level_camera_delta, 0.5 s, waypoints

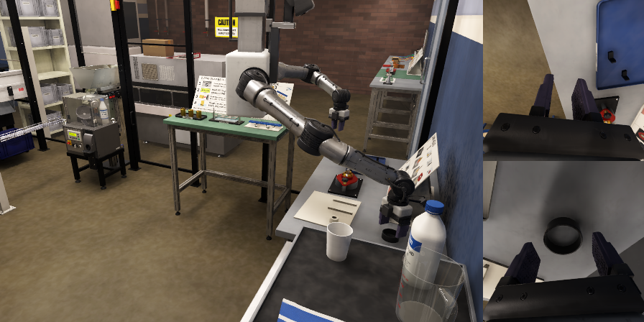R 545 698 1068, 0 100 0, 31 0 -95, 78. L 529 567 1842, 0 100 -1, 69 -1 -72, 30. Camera 746, 0 39 92, 100 -1 0

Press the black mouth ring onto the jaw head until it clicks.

R501507501 L500500500
